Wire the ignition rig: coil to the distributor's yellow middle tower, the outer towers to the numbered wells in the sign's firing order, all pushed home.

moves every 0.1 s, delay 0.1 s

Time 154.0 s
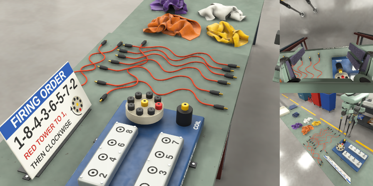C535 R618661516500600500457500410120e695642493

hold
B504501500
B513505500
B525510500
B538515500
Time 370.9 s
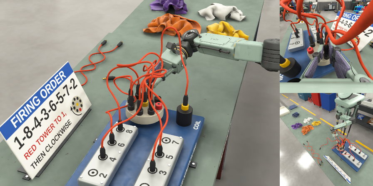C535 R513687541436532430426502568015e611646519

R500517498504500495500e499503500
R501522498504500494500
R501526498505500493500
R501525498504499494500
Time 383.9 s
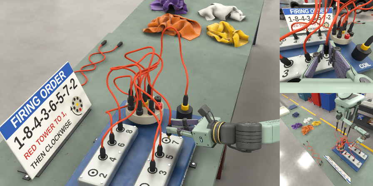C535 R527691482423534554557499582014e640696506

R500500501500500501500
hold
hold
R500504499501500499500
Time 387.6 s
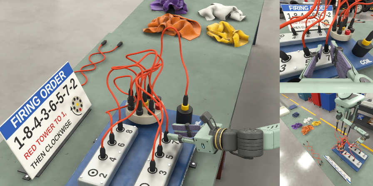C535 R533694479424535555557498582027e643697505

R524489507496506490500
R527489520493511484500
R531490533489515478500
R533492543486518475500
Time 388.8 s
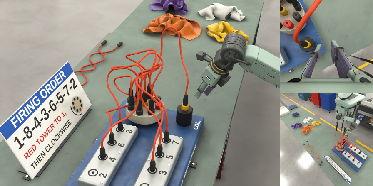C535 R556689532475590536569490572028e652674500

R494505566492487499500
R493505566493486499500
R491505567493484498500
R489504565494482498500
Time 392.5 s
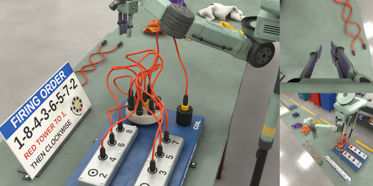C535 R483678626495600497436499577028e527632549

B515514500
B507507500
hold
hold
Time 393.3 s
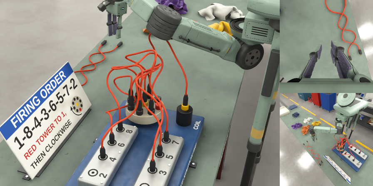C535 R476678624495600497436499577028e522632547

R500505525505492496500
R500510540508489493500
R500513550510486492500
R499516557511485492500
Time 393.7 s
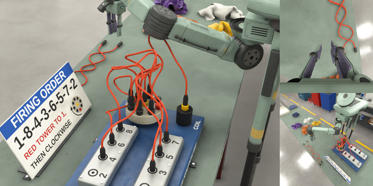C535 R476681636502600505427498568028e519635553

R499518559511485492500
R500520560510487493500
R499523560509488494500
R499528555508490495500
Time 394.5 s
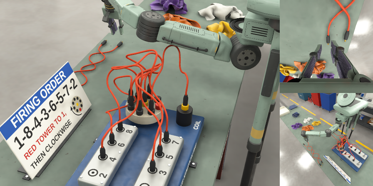C535 R474704679513595529409500542028e511654583

R500524505
R499513500
R500504500
hold
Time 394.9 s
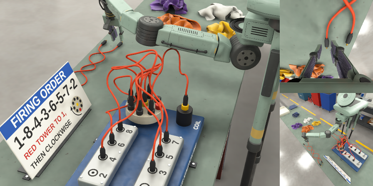C535 R474711680513594530409499541028e511657583

R500500500
R499502500
R500512501501500500500
R501521502502500499500
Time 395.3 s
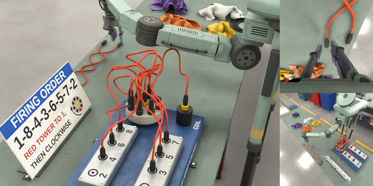C535 R474711680513594530409499541028e511657583

R500523501
R500518501
R500509501
hold
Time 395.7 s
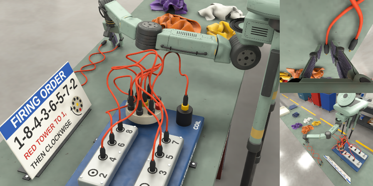C535 R475720681514594532409499542028e510662582

hold
R500500499500499500472
hold
R500500500500500500500
hold
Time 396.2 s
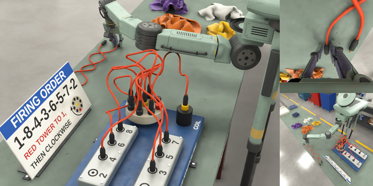C535 R475720681513594532409499541021e510662582

R500500500
hold
hold
hold
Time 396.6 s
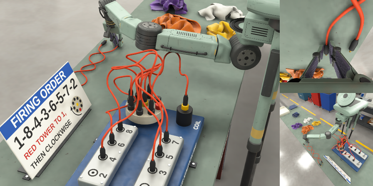C535 R474720681514594532409499541015e510662582

hold
hold
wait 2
R501499500
hold
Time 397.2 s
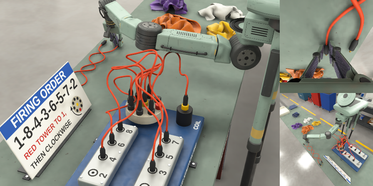C535 R474720681514594532409499541015e510662582

hold
hold
R508489500
R518478501
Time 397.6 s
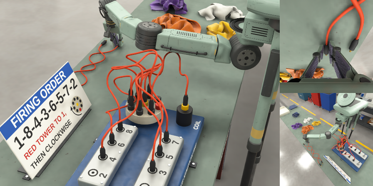C535 R476719681514594532409499541015e510661581

R536474502500502500500
R551479502499505500500
R561482503498511500500e502487492
R562484503498516500500
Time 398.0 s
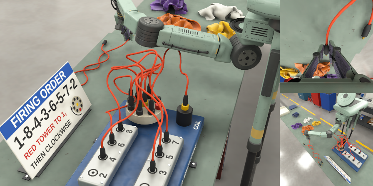C535 R492710682514594531411499545015e511655577

R564487502498518500500
R564490501498518500500
R565493502499518500500
R565496502499517500500
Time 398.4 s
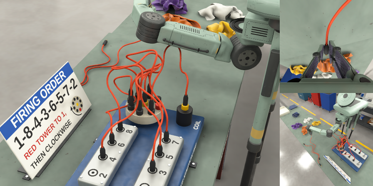C535 R521705683521595523427499568015e512650578

R563498502499515500500
R560498502499514500500e502498515
R552498502499511500500
R544498502500509500500
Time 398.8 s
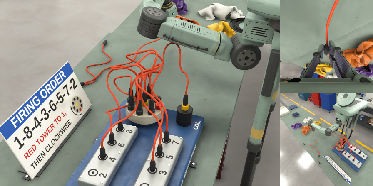C535 R543704683523596518440499580015e513648582

R532499501500507500500
R523499501500505500500
R512500500500503500500
hold
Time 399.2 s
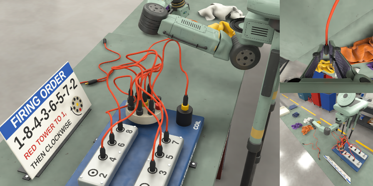C535 R556703684524596516448499585015e514647587

hold
hold
R495496492499504504500
R489491482498509508500
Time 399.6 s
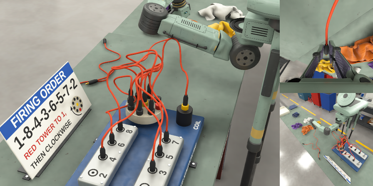C535 R555703683523596515450499587015e514646587

R483485470497514513500
R479481460496518517500e501487476
R476477453497520519500e498496468
R474474449498520519500
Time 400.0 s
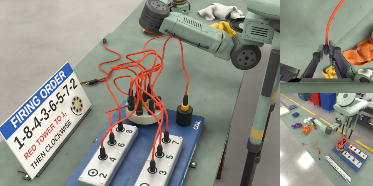C535 R548696667504600508472493596015e514641577

R474472446499519517500
R477470446499518515500
R479468446499516514500e510494445
R482467447498514512500
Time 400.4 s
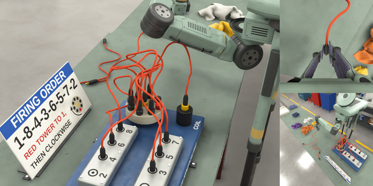C535 R538683645484598510500490599015e518636555

R484466447497513511500
R486465448497511511500e522493448
R489465450498510511500
R490465452498509511500
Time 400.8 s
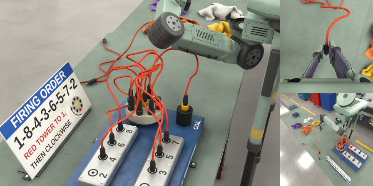C535 R533671626472595511516493599015e523636539

R492470458498508510500e524500461
R494475466498506508500e527495463
R496480473499504506500e529491469
R497486482499503504500e519496480
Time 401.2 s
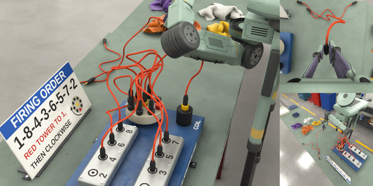C535 R530658609460591513527498596015e536635519

R498493490
hold
R499500500500500501500
hold
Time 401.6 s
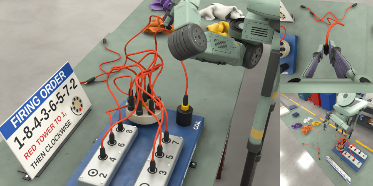C535 R529656607459590513529500596015e538635516

hold
hold
B498500500
B490502500
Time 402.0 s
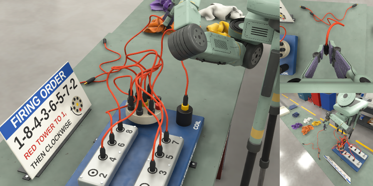C535 R529656607458590513529500596015e538635516

B475507500
B460512500
B450515499
B447515499
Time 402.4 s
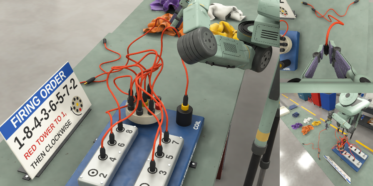C535 R538656599458590513529500596015e545634510

B450514499
B461511500
B476507500
hold
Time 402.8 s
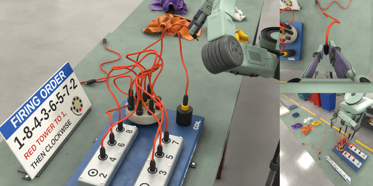C535 R554656585458590514529499596015e563635495

hold
hold
hold
R501499499
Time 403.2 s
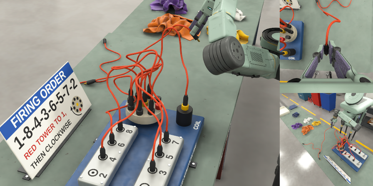C535 R554657586458590513529500596015e563635495

hold
hold
hold
hold
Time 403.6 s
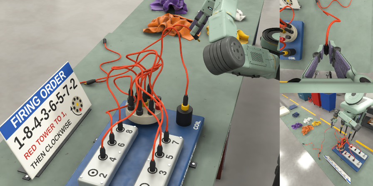C535 R554656585458590513529500596015e563635495

hold
R501499487502501502500e517504480
R502499473505503503500e532514462
R504499456507504504500e551528443
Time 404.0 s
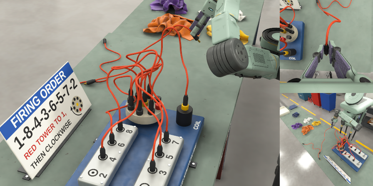C535 R554656580456588517531497595015e569637487

R504500446508505505500e566541439
R502501440507506506500e571554445
R501501437506507506500e570562457
R499501438505507506500e562566470
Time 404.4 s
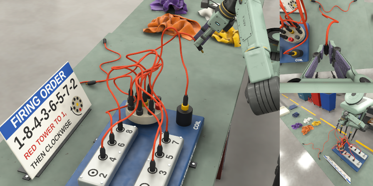C535 R555656559452583529538491592015e590652469

R499502438504507506500e560560483
R497503436503508506500e555555492
R495503436502509506500e547549498
R493503437502510507500e530544504
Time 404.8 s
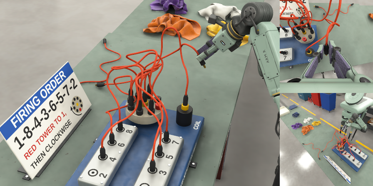C535 R555657530448575541551489585015e620683461

R492503438501510507500e511542507
R489505438501510508500e500537509
R486508441502512508500e495532509
R481512449503514509500e496526508
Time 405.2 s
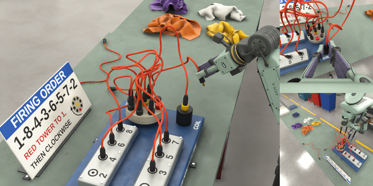C535 R552659507447568550563493577015e623696463

R477515463505515510500e498518506
R472518484507516511500e499516506
R469520507509515511500e498515506
R464523527511515510500e490522510
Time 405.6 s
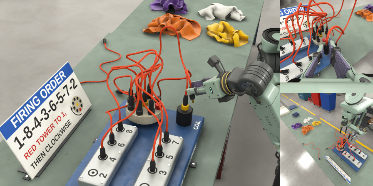C535 R540666496451553570581498558015e622707467

R464525539512514509500e479529515
R466524546511512507500
R471522546509509505500
R477517542506505503500
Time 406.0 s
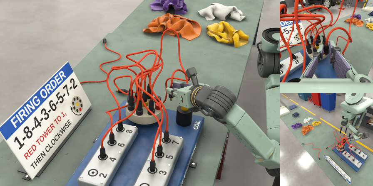C535 R527676513460536584590499543015e613719474

R481514538504502502500
R486509531
R489507524
R494503512500499500500
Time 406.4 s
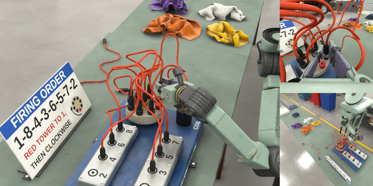C535 R520680526461533586591500542015e608724478

hold
hold
hold
R500500500
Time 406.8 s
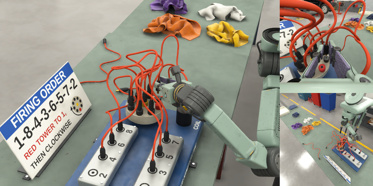C535 R520681528460533586591500542015e608725479

hold
hold
R499499500
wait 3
R501507500501500500500
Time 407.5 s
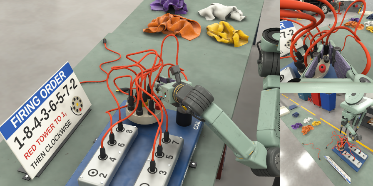C535 R519680528460533586591500542015e607725479

R501512500502500501500
R501512500
R500508500
R500507500
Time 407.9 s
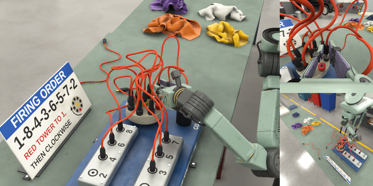C535 R520684528460531586591500542015e609729482

R500506500
R500504500
hold
hold
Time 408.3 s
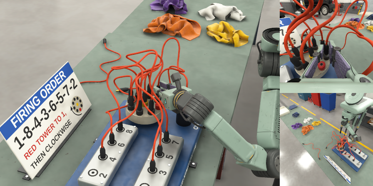C535 R520686528460530586591500542015e610730482

R498509501498500498500
R497516501496500497500
R496518502496499497500
R496519502495499497500
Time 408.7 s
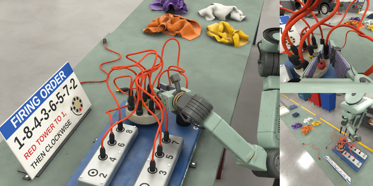C535 R520689528460532586590499543015e610730483

R496517502
R495518502
hold
R495517502
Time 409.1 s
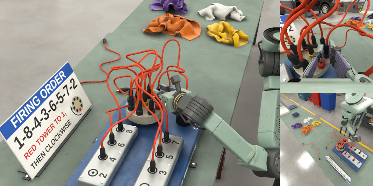C535 R520689528459531586590500543015e610731483

R497511501497500498500
R498506500499501499500
R499502500500501499500
R500499499500500500500
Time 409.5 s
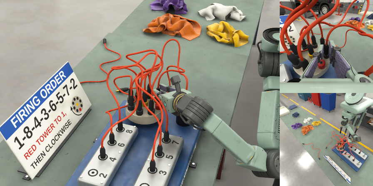C535 R520689528460531587591499542015e610731483

R500498499
hold
hold
R500498499500500500510
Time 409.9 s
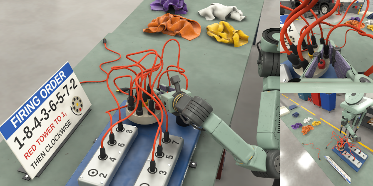C535 R520689528460531586591499542015e610731483

R500498499500500500508
hold
hold
hold
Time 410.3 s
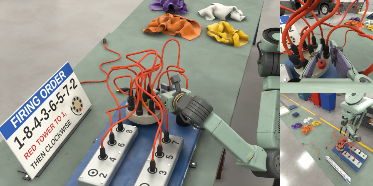C535 R520688527460531586591499542023e610731483

hold
R503497494
R509492482
R515486471500500501505
R520482467501502503500
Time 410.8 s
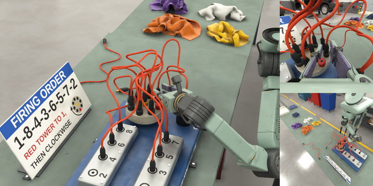C535 R522686523460531586591499542023e612729481

R525479464501504505500
R533476460501506507500
R538474459501508508500e513484487
R539474461501509509500e512483487
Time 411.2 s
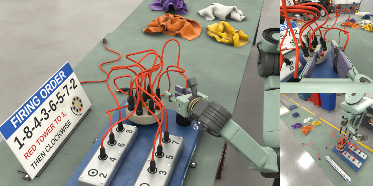C535 R532678509462528588592505538028e615725478

R537474472500510508500
R533474489497510507500
R527473512493511505500e509473484
R521474535490512502500e506469483
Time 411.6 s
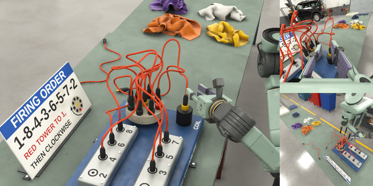C535 R549666498472525593596517524028e620715471

R514476551488511500500e494470486
R508479559487510500500e485470488
R504482562487508500500
R501485562487507499500
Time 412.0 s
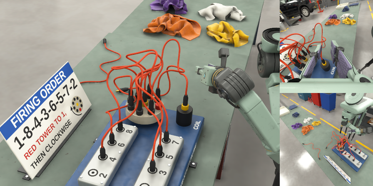C535 R554657516484540591598521508028e617705466

R498487563486507499500
R495489562486507500500e465452496
R493490564485507502500e459446501
R490493562484507503500e455441508
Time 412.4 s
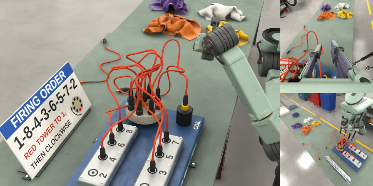C535 R553651545495560580598520492028e600681463

R486496561482508504500e450437517
R481500560480508506500e448433527
R475506557477509508500e448434537
R467513550476509511500e451442545
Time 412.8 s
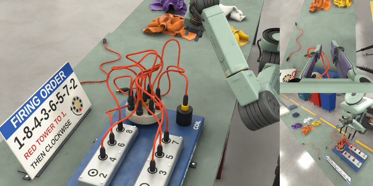C535 R548650568499578563595521476028e584660470

R459521544475510514500e451455551
R454527535475511515500e458467550
R451533526476513515500
R450537517479515513500
